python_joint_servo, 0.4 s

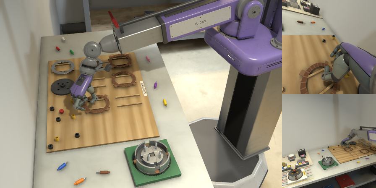R joints 9 79 155 35 -58 -44, 742 -1 895, -10 20 -98, 90 43 0, 18, tips 17 22 105, 17 74 105, 6 36 87, -8 31 79, -18 32 70. Torso joints 705. Base. Camera 977 974 1847, -32 -67 -67, -90 43 0
arm.servo_j([0.163, 1.386, 0.155, 0.610, -1.011, -0.762])
arm.gripper.move(0.018)
arm.move_thumb(0.017, 0.022, 0.105)
arm.move_index(0.017, 0.074, 0.105)
arm.move_middle(0.006, 0.036, 0.087)
arm.move_ring(-0.008, 0.031, 0.079)
arm.move_little(-0.018, 0.032, 0.070)
torso.move(0.705)
base.move(0.000, 0.000, 0.000)

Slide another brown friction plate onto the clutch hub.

arm.servo_j([0.164, 1.369, 0.157, 0.618, -0.997, -0.780])
arm.move_index(0.017, 0.073, 0.105)
arm.move_ring(-0.008, 0.031, 0.078)
arm.move_little(-0.018, 0.032, 0.071)
